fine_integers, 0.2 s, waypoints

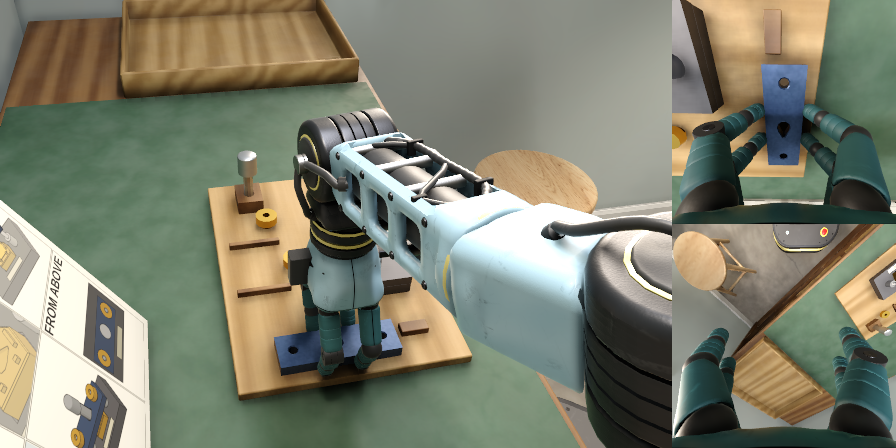R 499 -146 1115, 0 0 -100, 0 100 0, 112, tips 19 -66 131, 19 66 131, -19 66 131, -19 -66 131. L 366 344 830, 0 0 -100, -67 74 0, 38, tips 19 27 131, 19 -27 131, -19 -27 131, -19 27 131. Camera 179 743 1334, 34 -70 -63, -88 -47 4
49932,-14624,111507,-7,-31389,14,11170,1858,-6585,13115,1857,6569,13121,-1857,6570,13121,-1857,-6570,13121,36647,34435,82985,11346,-29255,6,3752,1869,2651,13092,1857,-2721,13097,-1857,-2705,13102,-1857,2673,13092

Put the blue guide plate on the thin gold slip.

49942,-14613,111500,-29,-31390,1,11170,1858,-6583,13117,1857,6567,13123,-1857,6567,13123,-1857,-6567,13123,36641,34487,82909,11346,-29256,15,1863,1869,549,12363,1857,582,11759,-1857,566,11766,-1857,-559,11778
